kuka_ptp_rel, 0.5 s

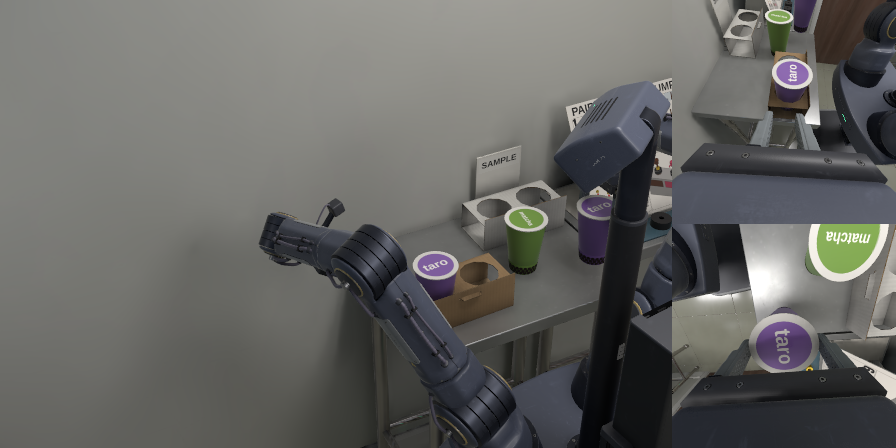R joints 4 -5 -2 105 -20 79 -86, 335 -328 174, -1 0 -100, 99 -11 -1, 93. L joints 10 19 -1 91 30 83 67, 439 173 178, -8 -78 -62, -100 10 0, 32. Torso joints 389. Base. Camera -767 860 1283, 72 -37 -58, -50 -87 -6

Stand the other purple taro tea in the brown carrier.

R: PTP_REL {A1 -5.41, A2 1.51, A3 7.21, A4 -14.60, A5 0.73, A6 16.61, A7 7.38}
R: GRIP(88.7)
L: PTP_REL {A1 0.00, A2 0.04, A3 0.00, A4 -0.05, A5 0.00, A6 0.02, A7 0.01}
